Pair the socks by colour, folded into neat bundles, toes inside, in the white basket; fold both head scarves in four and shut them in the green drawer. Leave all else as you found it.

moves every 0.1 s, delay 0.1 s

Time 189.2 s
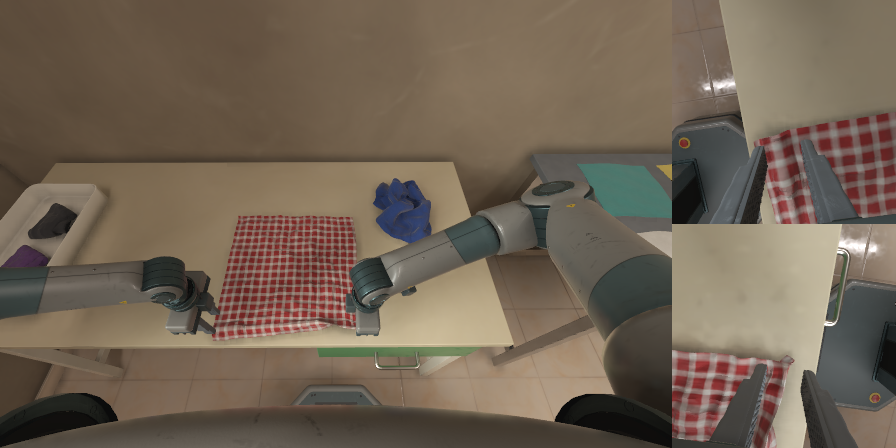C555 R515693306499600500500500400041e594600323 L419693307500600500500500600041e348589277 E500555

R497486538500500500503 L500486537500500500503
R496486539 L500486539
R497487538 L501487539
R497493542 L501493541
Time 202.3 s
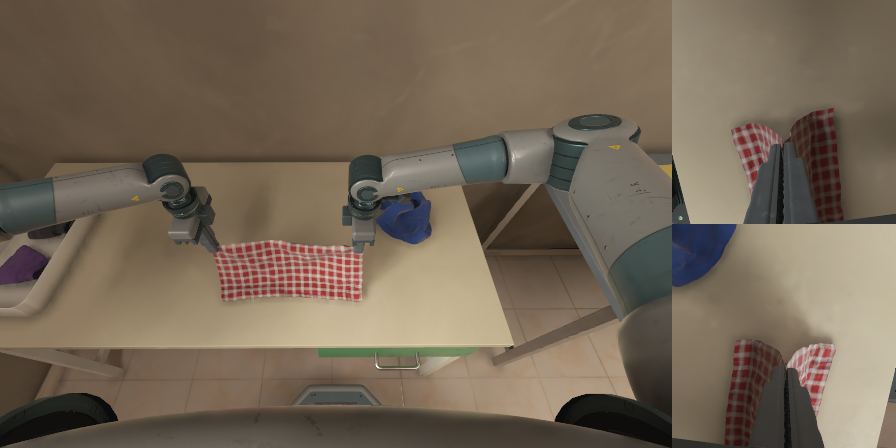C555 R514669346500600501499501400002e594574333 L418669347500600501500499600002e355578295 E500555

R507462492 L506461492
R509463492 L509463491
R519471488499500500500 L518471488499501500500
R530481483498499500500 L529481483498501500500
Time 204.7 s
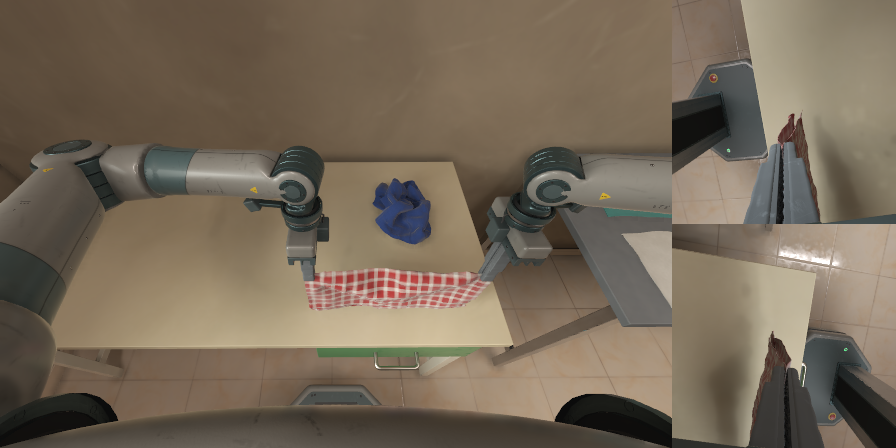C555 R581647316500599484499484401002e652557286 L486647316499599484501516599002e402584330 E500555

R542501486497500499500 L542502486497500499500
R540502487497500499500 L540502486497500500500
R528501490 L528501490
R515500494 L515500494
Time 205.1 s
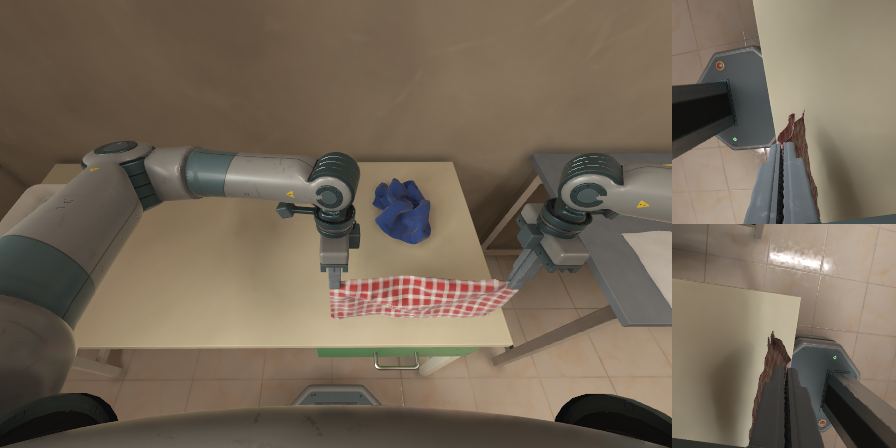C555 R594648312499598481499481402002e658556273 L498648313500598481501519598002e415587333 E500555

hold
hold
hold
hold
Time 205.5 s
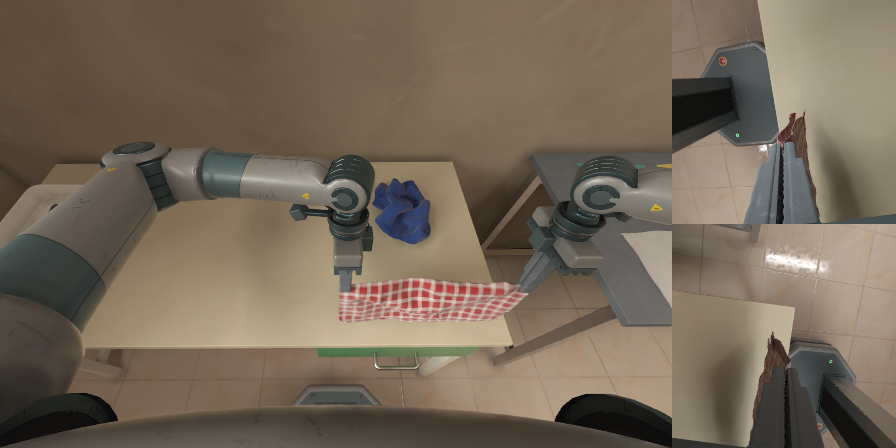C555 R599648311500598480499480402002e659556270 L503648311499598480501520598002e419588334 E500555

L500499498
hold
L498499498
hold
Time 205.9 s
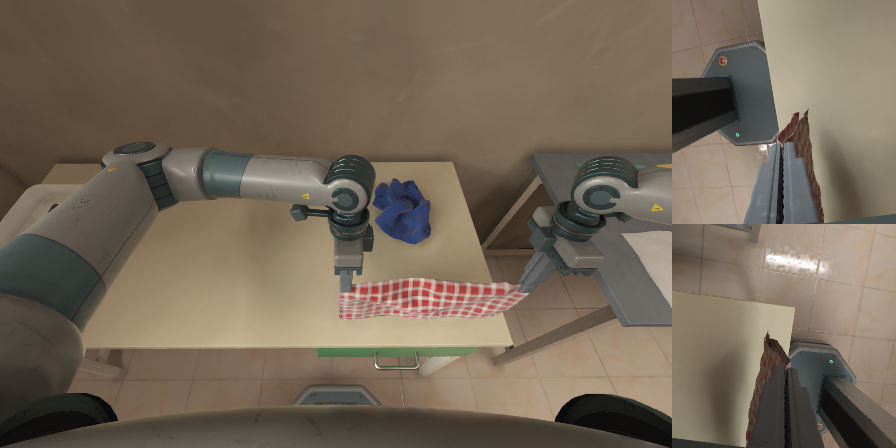C555 R599648311500598480499480402002e659556270 L504648311499598480501520598002e420588334 E500555

hold
hold
hold
hold
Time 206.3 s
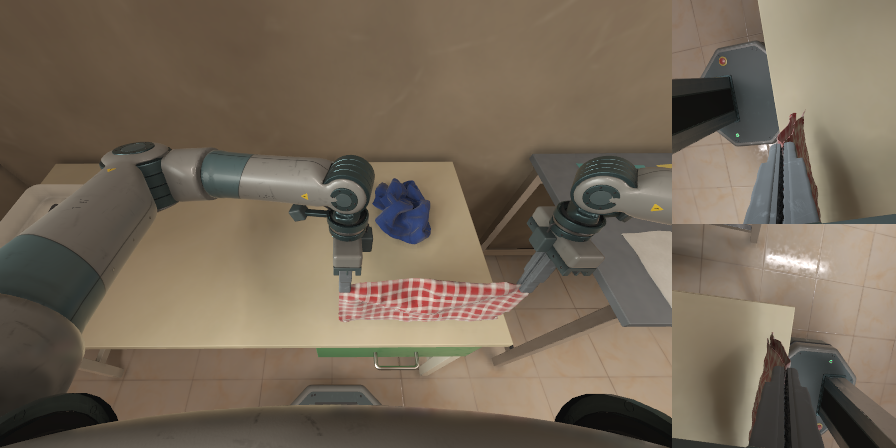C555 R599648311500598480499480402002e659556270 L503648311499598480501520598002e419588334 E500555

hold
hold
hold
R498499497499500500500 L499501497
R498504489497500500500 L499505490498500500500
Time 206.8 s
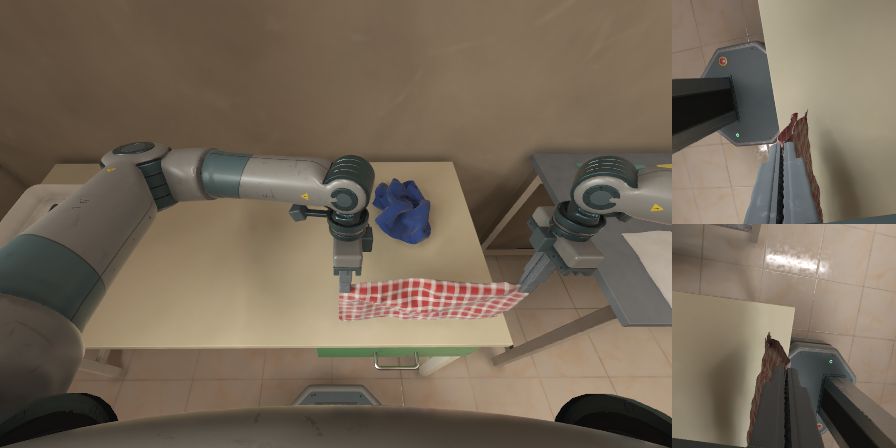C555 R599648311500598480499480402002e659556270 L503648311499598480501520598002e419588334 E500555

R499510481496500500500 L498511481496500500500
R499514474494500500500e500503500 L498515475494500500500
R500517472494500500500 L498517473494500499500
R499521481493500500500 L498522481493500499500
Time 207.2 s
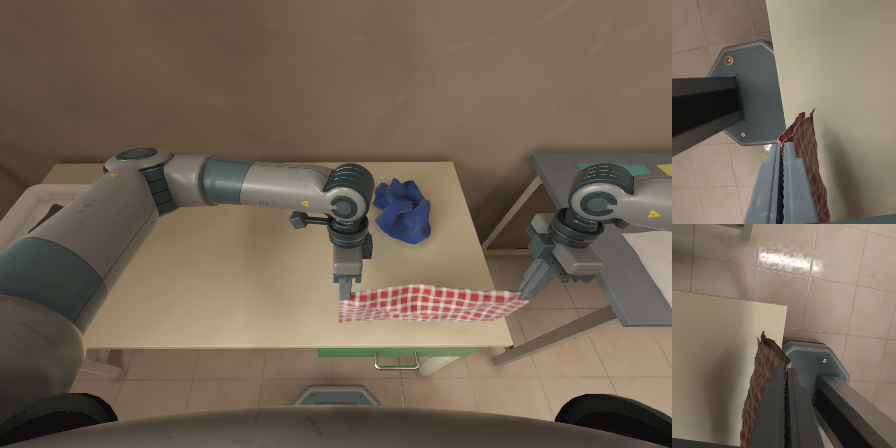C555 R599651306500597476499476403002e659556269 L503651306499597476501524597002e419591332 E500555

R499526492493500500500 L498526493493500499500
R499528504494500500500 L499528505494500500500
R499526513495500500500 L499527513495500500500
R499524517496500500500 L499525517496500500500
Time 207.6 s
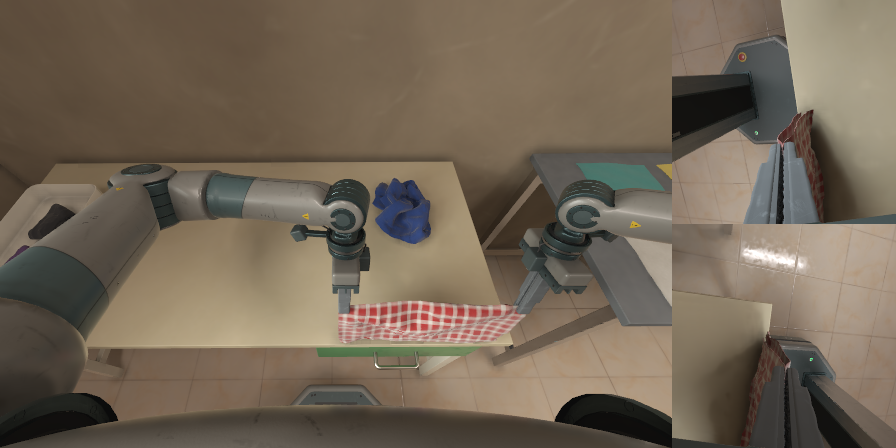C555 R599658303500595469499469405002e658559273 L503659303500595469501531595002e418597330 E500555

R499523519496500500500 L499524519496500500500
R499525522496500500500 L499525522496500500500
R499527526496500500500e480513535 L499527526496500500500
R499529529496500500500 L499529528496500500500
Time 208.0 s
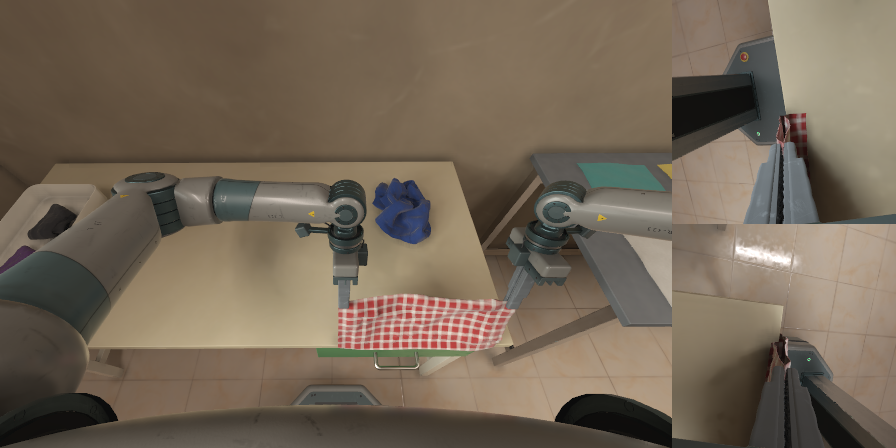C555 R599667308499593464499464407002e654563281 L503667309499593464501536593002e419600328 E500555

R499529530496500500500 L499529529496500499500
R499527527496500499500 L499527528497500499500
R499524525 L499525526497500499500
R499523523498500500500 L499523523498500500500
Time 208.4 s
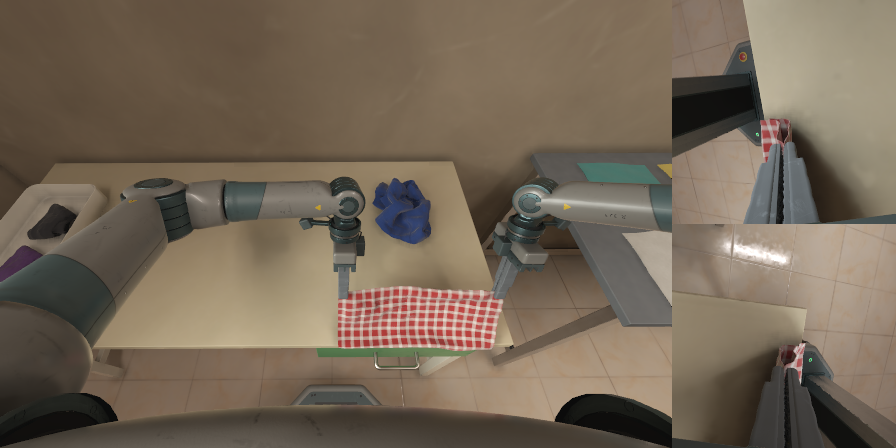C555 R599676318499591458499458409002e647568292 L503676318500591459501541591002e421602327 E500555

R499522522498500500500 L499523522498500500500
R499522522497500500500 L500522522498500500500
R499522523 L499523523497500500500
R499523526497500500500 L499524526497500500500
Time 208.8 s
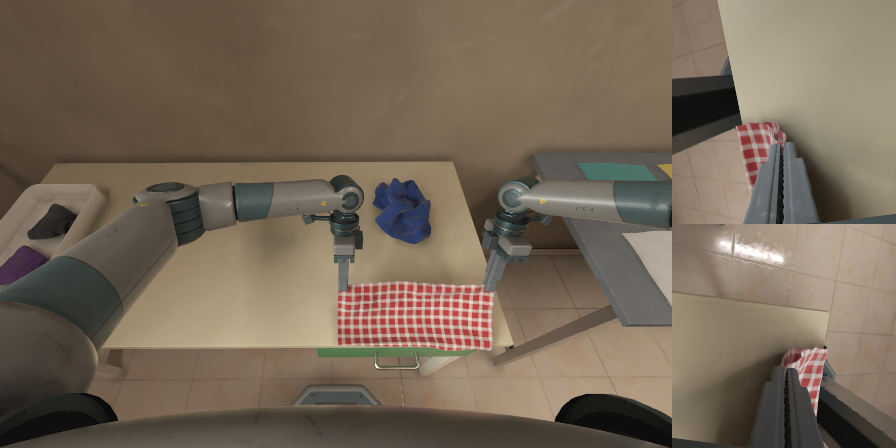C555 R599684325499590456499456410002e640573300 L503684326500590456501544590002e426604327 E500555

R499525528497499500500 L499525528497500500500
R499526530496500500500 L499526530496500500500
R499526530496500499500 L499525530496500500500
R499522527496500499500 L499522527497500500500
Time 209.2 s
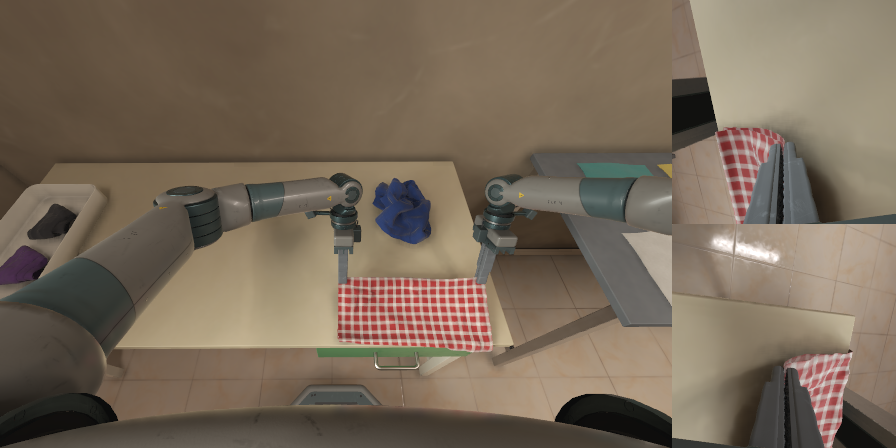C555 R599691333499588452500452412002e631580307 L503691334500588452501548588002e434606326 E500555

R499518523 L500518524498500500500
R499514521498499500500 L499515521498500500500
R499512519498499500500 L499513519498500500500
R499510518497500500500 L499511518498500500500
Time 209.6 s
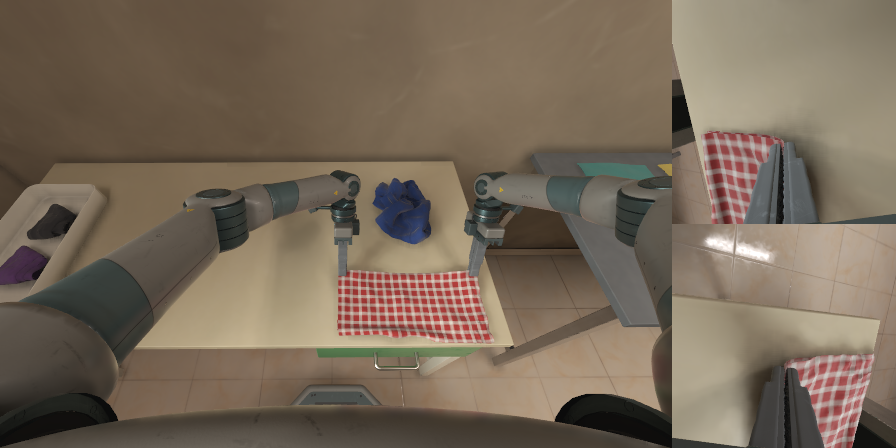C555 R599699342499586448499448414002e619588313 L503699343500585448501552585002e446607325 E500555

R499508515 L499508515498500500500
R499505510498500499500
hold
L498499499
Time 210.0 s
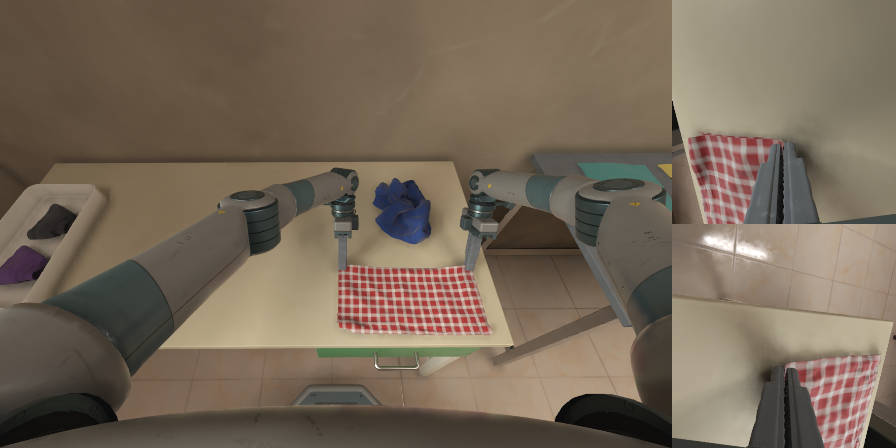C555 R599703348499584445500445416002e609593318 L503703349500584445501555584002e461606323 E500555

hold
hold
hold
hold
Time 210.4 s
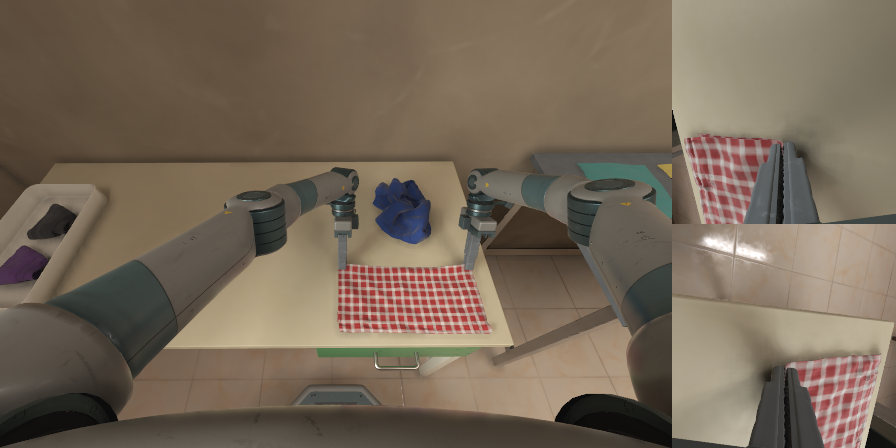C555 R599703349500584445500445416002e608594318 L503703350500584445501555584002e463606323 E500555

hold
hold
R498498498 L497497496
hold
L497497497
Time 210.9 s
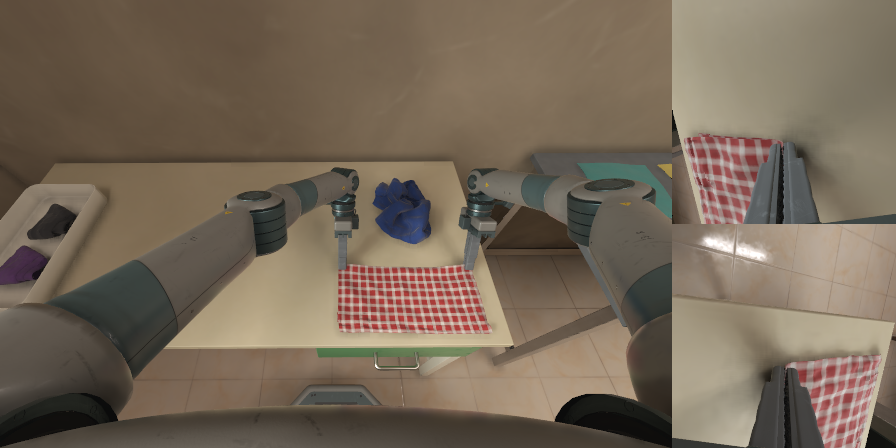C555 R599703349500584445500445416002e608594318 L503703350500584445501555584002e463606323 E500555

R499498498
hold
hold
hold
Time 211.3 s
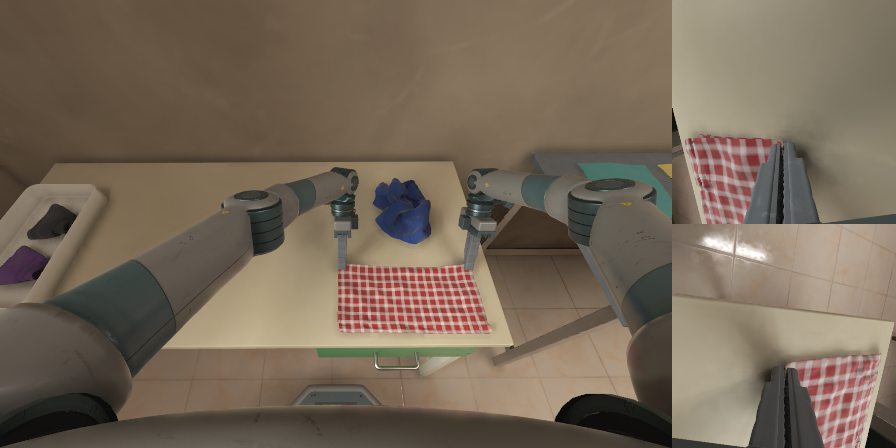C555 R599703349500584445500445416002e608594318 L503703350500584445501555584002e462606323 E500555

hold
R499497499500500500510 L498497497500500500510
R499495499500500500512 L498495497500500500512
R499494499 L498494497
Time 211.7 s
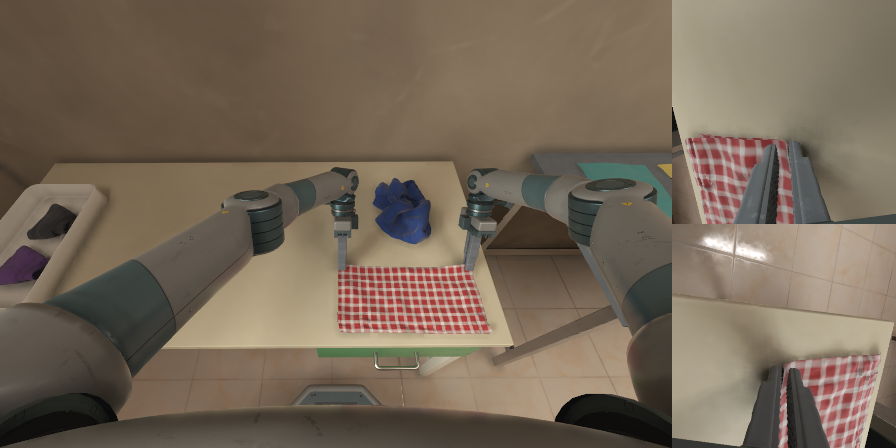C555 R599703349500584445500445416014e608594318 L503703350500584445501555584014e462606323 E500555

R499494499500500500503 L498494498500500500503
R499493500 L499493499
R499491502501500500503 L499491502500500500503
R499489504 L499489503
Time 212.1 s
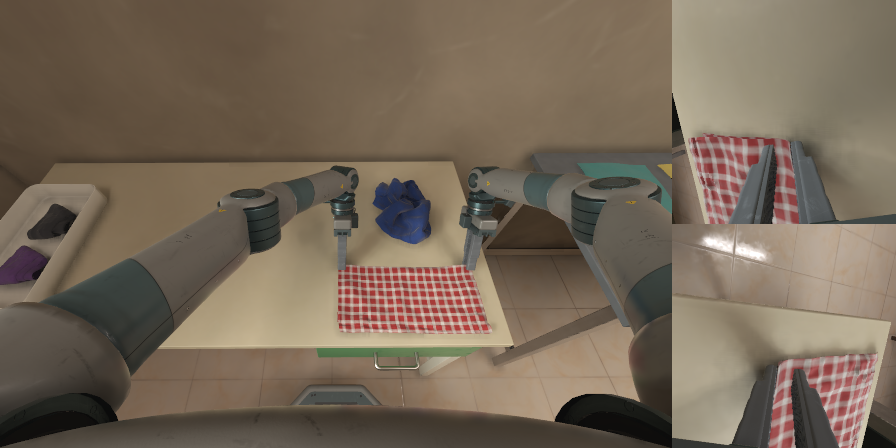C555 R599701349499584445500445416020e609593318 L503701350500584445501555584020e460605324 E500555

R499488505 L499488504
R499486506502500500500 L498485506503500500500
R499483508505500500504 L498482507505500500504
R499480509507500500500 L497479508507500500500
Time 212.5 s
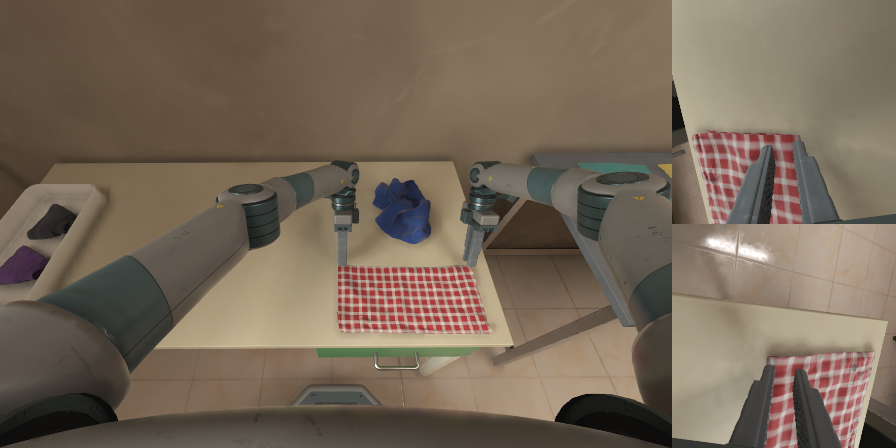C555 R599698351499584446500446416024e610591319 L503698352499584446501554584024e460604325 E500555

R499478509508499500507 L498478507508500500505
R498476507509495500500 L497476506509503499500
R497473505511491501507e524471494 L494474504510507498505
R496471503512487502500 L492473502511510498500
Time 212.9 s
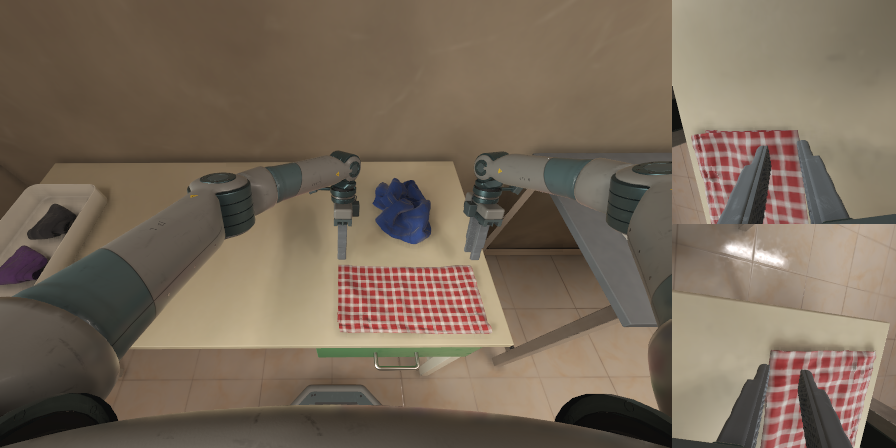C555 R599691354501589454502454411038e617584317 L503691355499589455502545589034e448601329 E500555

R496470502512486503508 L491472500512512497505
R495470502512485503500 L491472500512512497500
R495470502512485503507 L491472499512512497506
R495471502512485503500 L491472500512512498500
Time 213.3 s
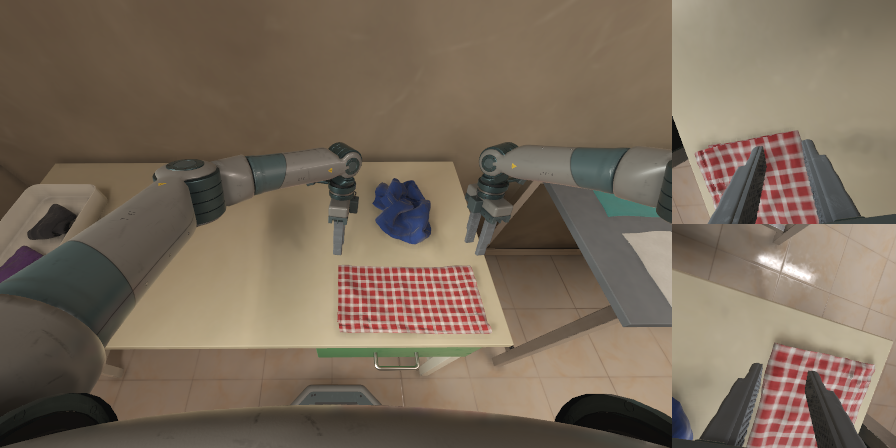C555 R598683356504594466516466407046e627574313 L500684356496594466514534593039e436596332 E500555

R496471502512485503507 L490473500512512498505
R496471502512485503500 L490472500512512498500
R494470502511484503508 L490472500511512498500
R488466504509483503500 L489469501508512498500
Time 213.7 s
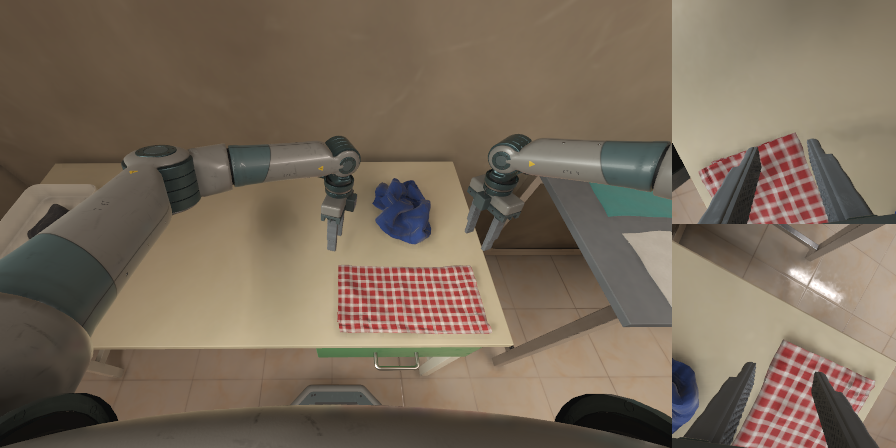C555 R597673357506598482535481408068e635566308 L497674356495598482529519594050e426590334 E500555

R482463506505481502507 L486467500505511498500
R477461507503480502500 L485464500503511498500
R474460508502480502508 L483464500502510498503
R472460507502480502500e492480511 L484463500502510498500
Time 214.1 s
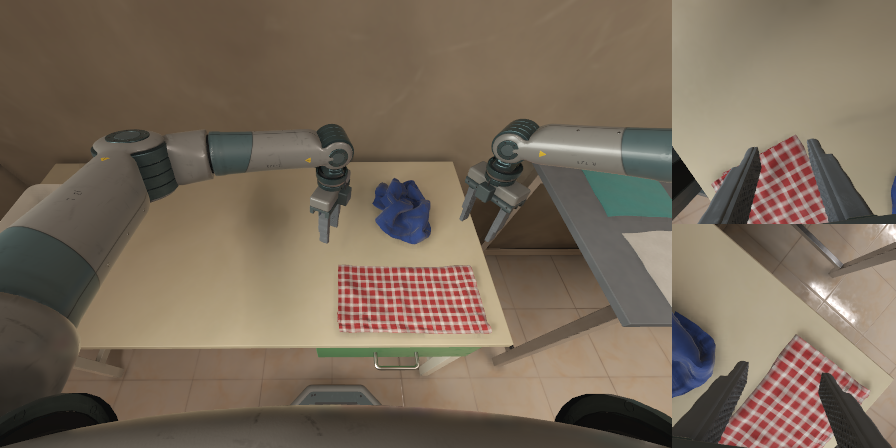C555 R593663359506599489551488415075e637561306 L494665357495599489539512591050e418583335 E500555

R473459507501480502507 L484463500502510499500
R473459507501479502500 L484463500502511499500
R474459507501479502508 L484463499502511499500
R473459507501479503500 L483463499502510498500
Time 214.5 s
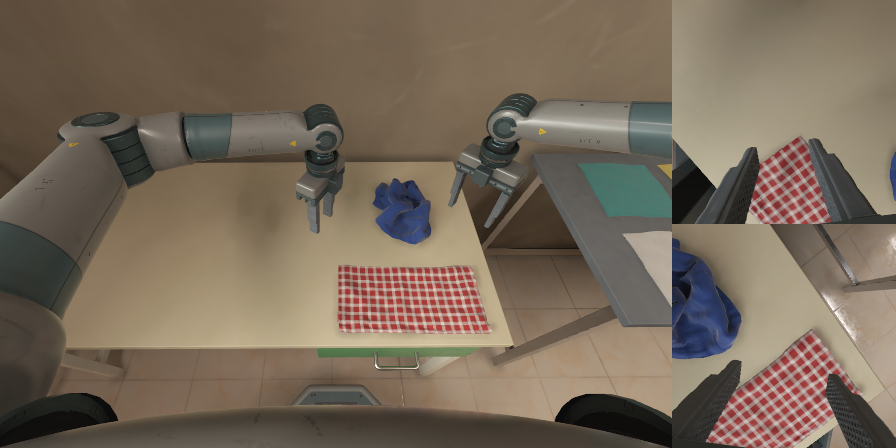C555 R583649362506600493572491431098e636554308 L489652357496600492551509585053e412576335 E500555

R474460507502480503507 L483463499502510498504
R473460507502480502500 L483463500502510498500
R473459507502480502508 L484463499502510499500
R473459507501479502500 L484463500502510499500
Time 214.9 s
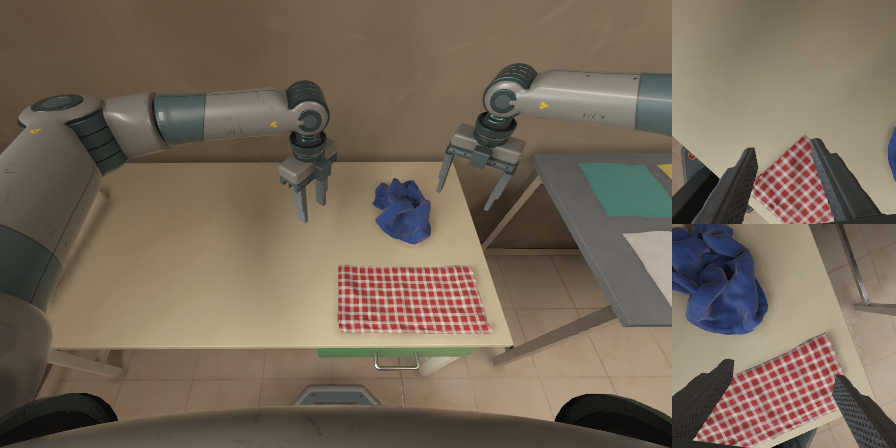C555 R575636365504600496586494449113e634549311 L484640357497600495561506579057e405569335 E500555

R473459508501479502507 L484464500502510499500
R474460507501479502500e485481512 L484463500502510498500
R473459508502480502508e484480512 L483464500502511498503
R473460507502480502500e486481510 L483463499502511498500
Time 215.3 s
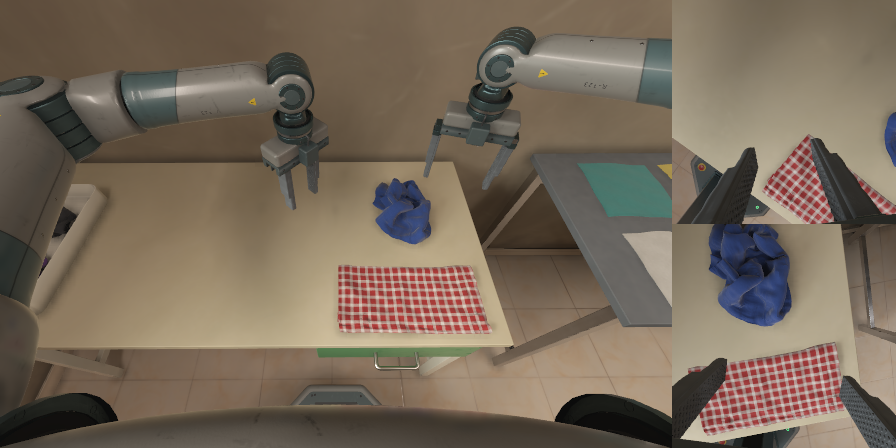C555 R567623368502600498595497470128e630543314 L479628358498600498570503572060e399562334 E500555

R475461506502481502500e487483509 L484465499502510499500
R481472504501486502500 L489474499
hold
L498494499500502500500
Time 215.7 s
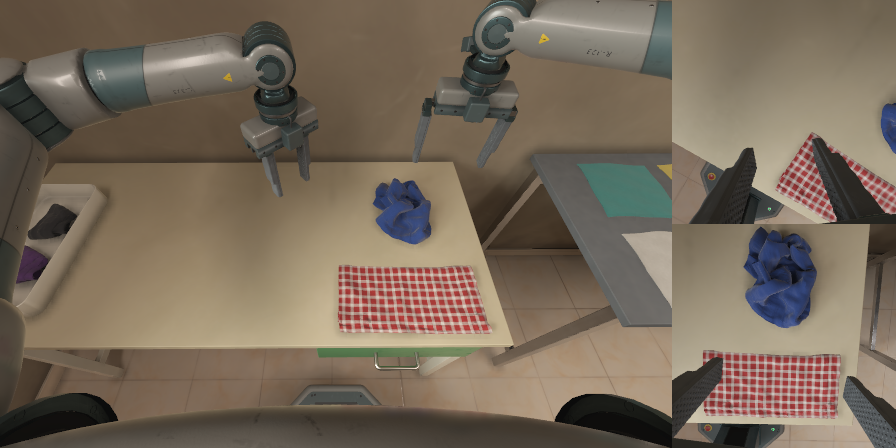C555 R560612370500600500599500489128e627537317 L475619358500600500576500564060e394556332 E500555

hold
hold
hold
L499501498
R499503498e498506502 L499505498e501506501
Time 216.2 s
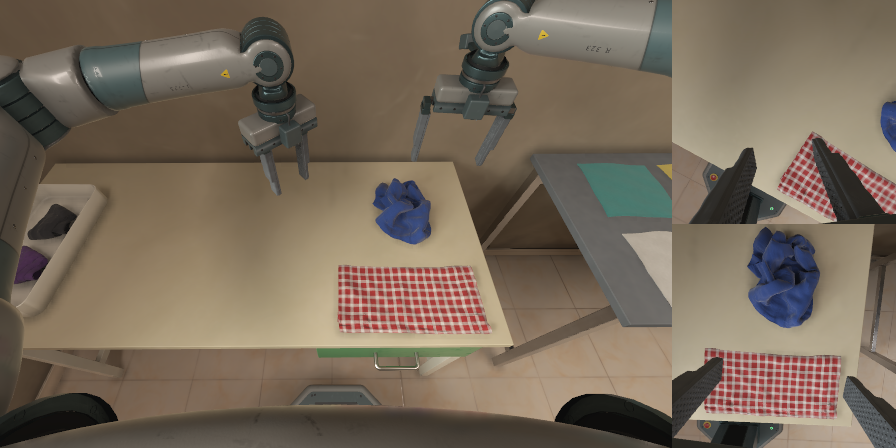C555 R559612370500600500600500491128e626537317 L474618358500600500577500563060e393555332 E500555

R500510499e498512502 L499511499e501512501
R500518499e498520502 L500517499e501519501
R500524499e498525502 L500523500e501524501
R499529499e498530502 L500529499e501530501
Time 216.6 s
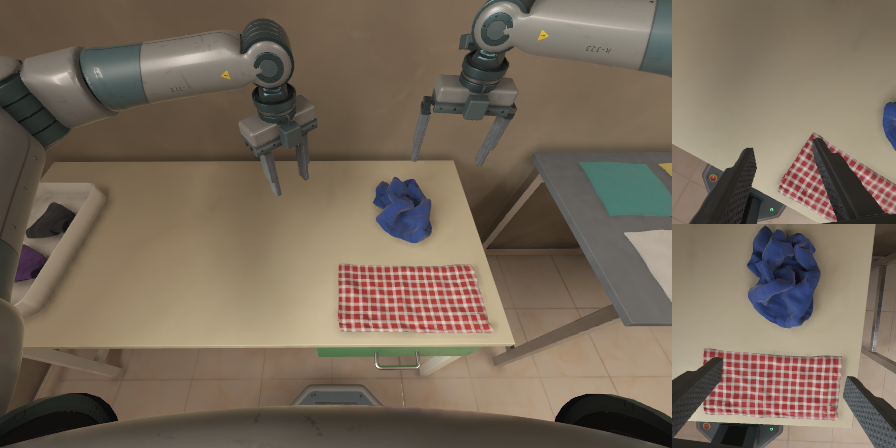C555 R559612370500600500600500490128e626537317 L474618358500600500577500563060e393555332 E500555

R499532499e498532502 L499532499e501532500
R499530498e498531502 L499531498e501532500
R499528498e498529502 L499528499e501529500
R500525498e498527502 L500526499e501527501
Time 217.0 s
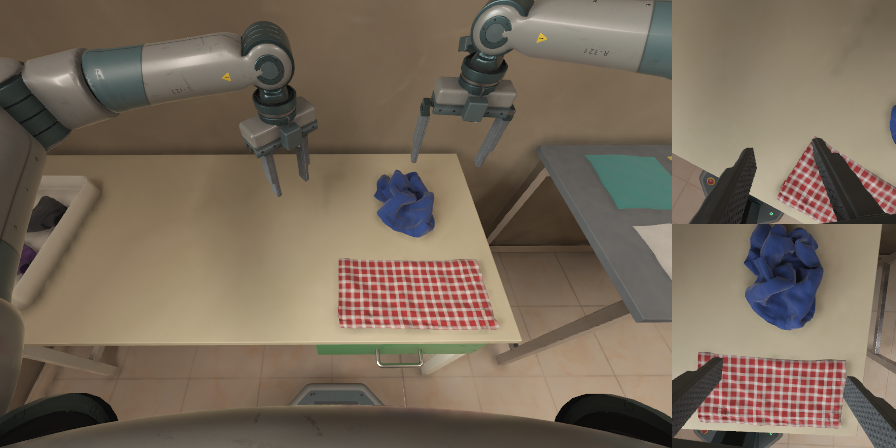C555 R559613370500600500600500490128e626538317 L474619358500600500577500563060e393557332 E500555

R500526499e498528502 L500526499e501527501
R500527499e498529502 L500527499e501529501
R499526499e498529502 L499526499e501529501
R499526499e498529502 L499526499e501529501
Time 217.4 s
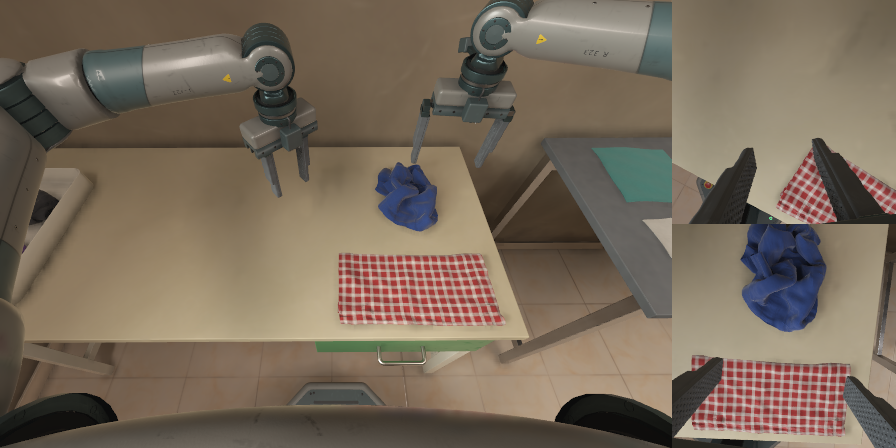C555 R559613370500600500600500490128e626537317 L474620358500600500577500563060e393555332 E500555

R499526499e498529502 L499526498e501528501
R499527499e498530502 L500527498e501529501
R500528499e498531502 L500528498e501530501
R500529499e498531502 L500529499e501532501
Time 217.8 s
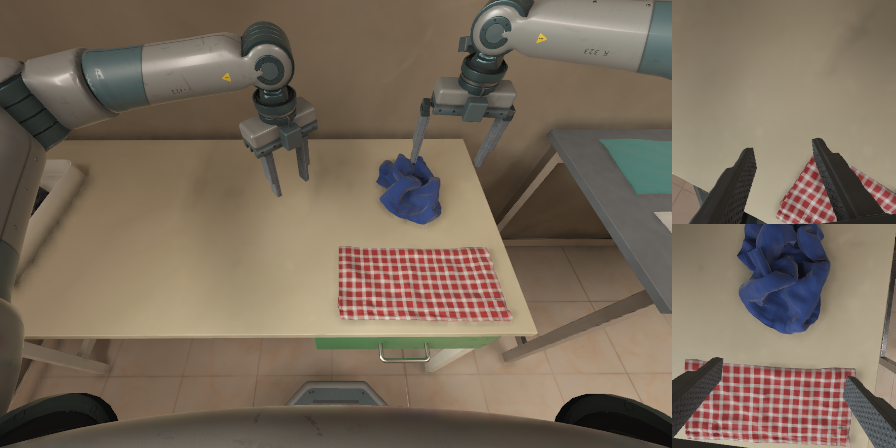C555 R559613370500600500600500490128e626537317 L474619358500600500577500563060e393555332 E500555

R500530499e498532502 L499530499e501532500
R499527499e498529502 L499527499e501529500
R499524498e498526502 L499525499e501526500
R499521498e498523502 L500521499e501523501
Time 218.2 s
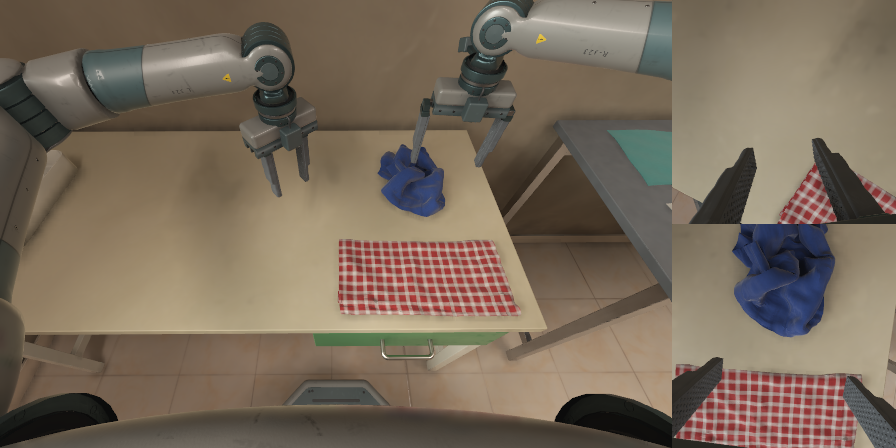C555 R559613370500600500600500490128e626537317 L474620358500600500577500563060e393556332 E500555

R499521498e498524501 L500521499e501524501
R500519499e498524501 L500519499e501523501
R500514499e498520501 L499514499e500519500
L499508499
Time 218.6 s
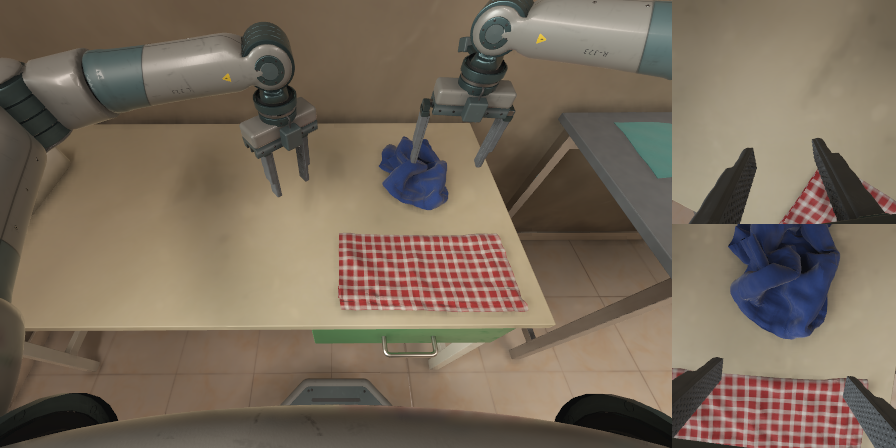C555 R559613370500600500600500490128e626537317 L474619358500600500577500563060e393555332 E500555

hold
hold
hold
L500500499
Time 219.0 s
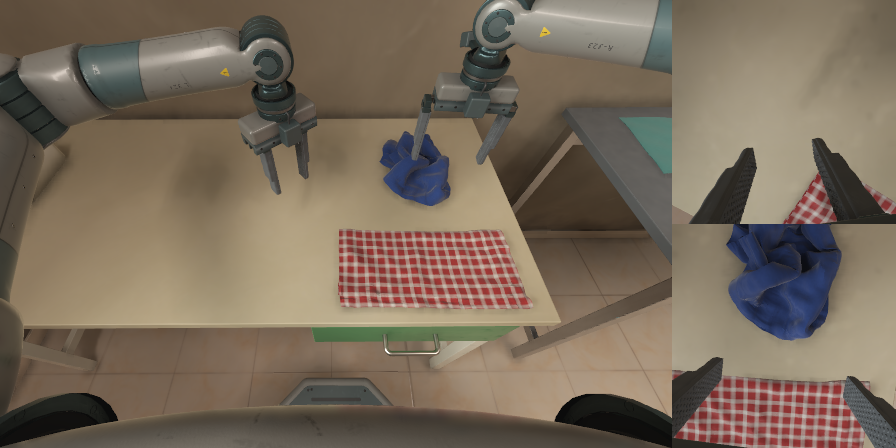C555 R559611370500600500600500490128e626536317 L474617358500600500577500563060e393554332 E500555

hold
R499500499
B503500500
B513500500
B524500500
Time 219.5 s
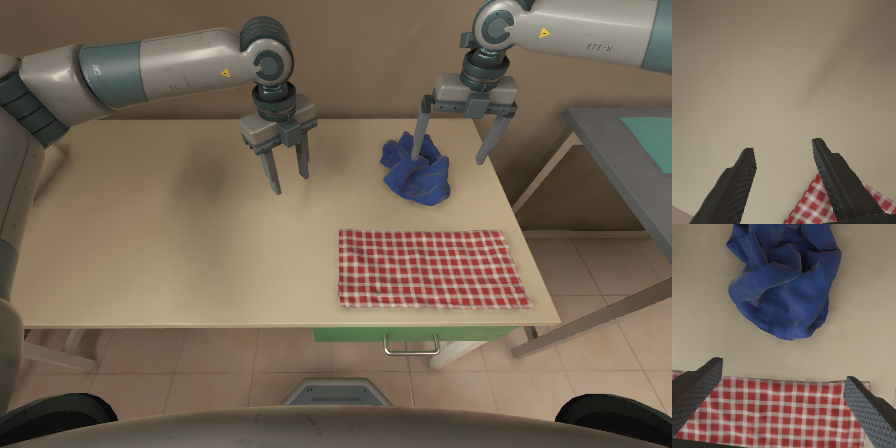C555 R559611370500600500600500490128e626536317 L474618358500600500577500563060e393554333 E500555

B530500500
B527500500
B517500500
hold
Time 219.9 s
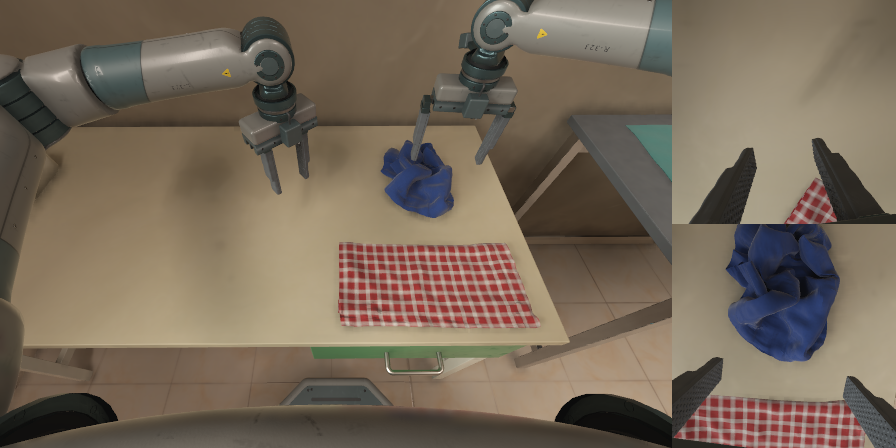C556 R559612370500600500600500490128e625536316 L474618358500600499577501564060e394554331 E500555

hold
hold
hold
hold
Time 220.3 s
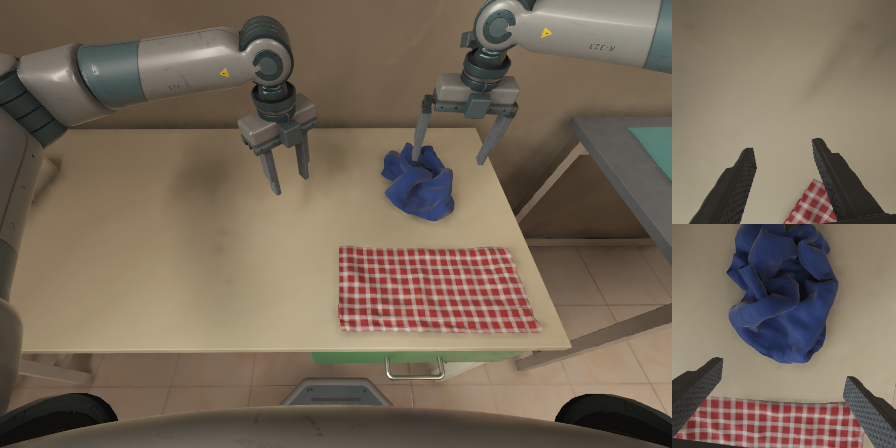C555 R559611370500600501600500490128e626536317 L474617358500600500577500563060e393554332 E500555

hold
hold
hold
hold
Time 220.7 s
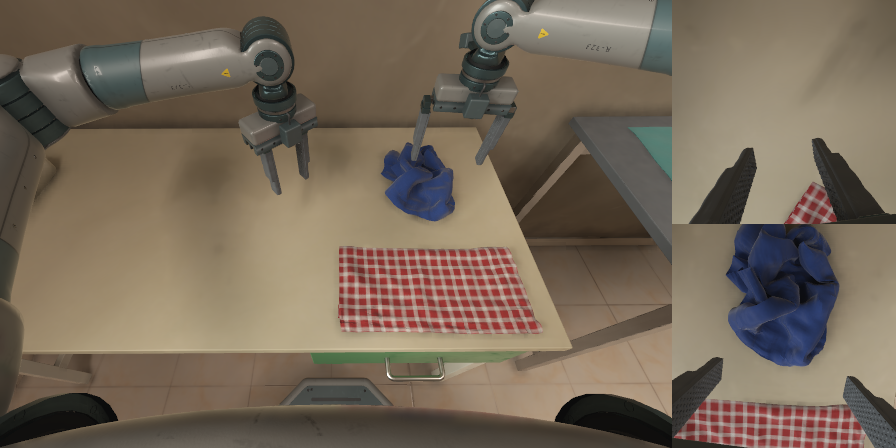C555 R559612370500600500600500490128e626536317 L474618358500600500577500563060e394554332 E500555

hold
hold
R517507504500504500481
R534514507500508500461
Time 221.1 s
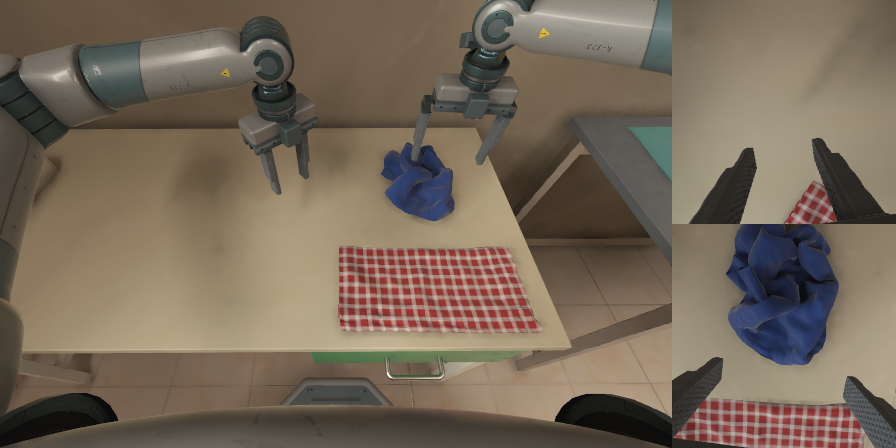C555 R559611370500600500600500490128e626536317 L474618358500600500577500563060e393554332 E500555

R548520510500512500500
R553523511500513500481
R554524512500514500500
R552524513500514500495
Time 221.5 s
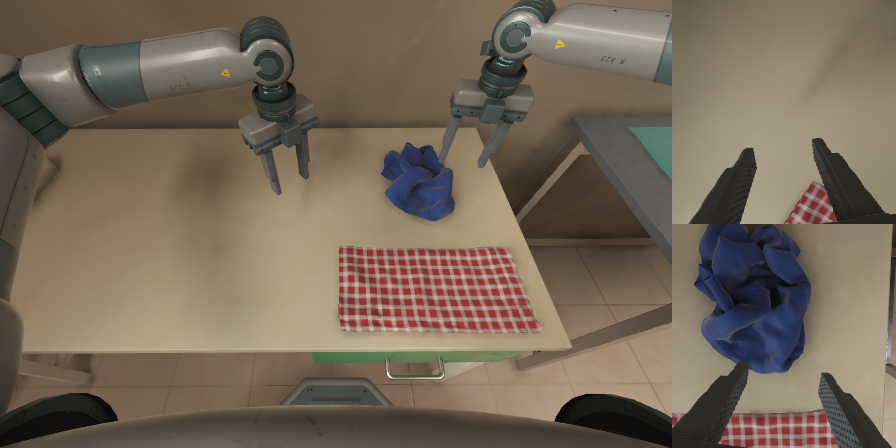C555 R572617373500600500598500480070e631540313 L474618358500600500577500563060e393554332 E500555

R543527510500514500500e511513490 L499499499
R532529507500514499495
R523532505501515499500
R517531504501515499500
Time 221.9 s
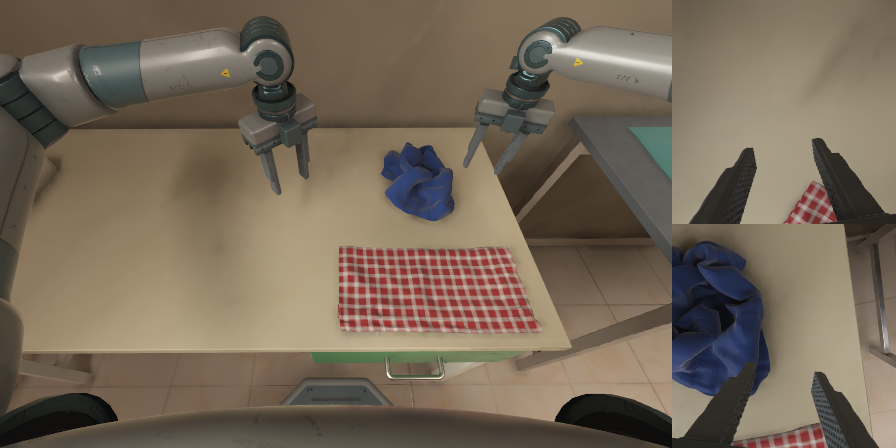C555 R586626377499600499594500465060e636544309 L474618358500600500577500563060e393554332 E500555

R511522503
R506512501500506500500
hold
hold
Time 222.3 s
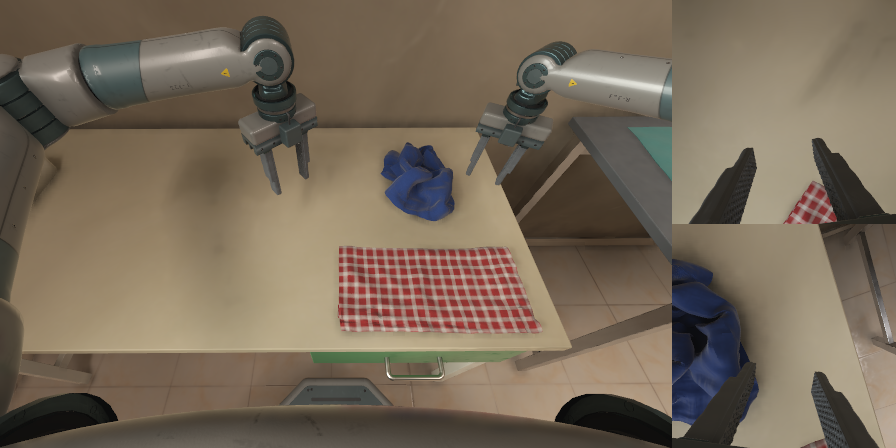C555 R591634378500600500589500453060e637548308 L474618358500600500577500563060e393554332 E500555

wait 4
R499499500
hold
hold
hold
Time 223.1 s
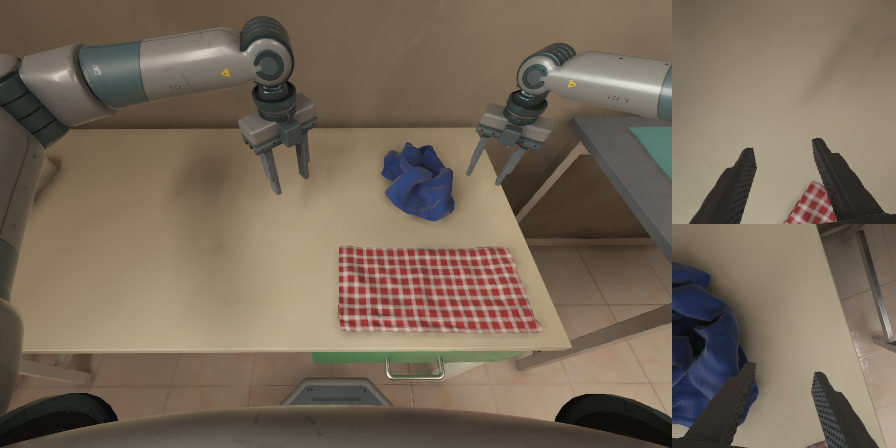C555 R591635379500600500588500452060e636549308 L474618358500600500577500563060e393554332 E500555

hold
R497502499500507500497
R495505499500514500495
R494507500500519500500
R493508501501521500500
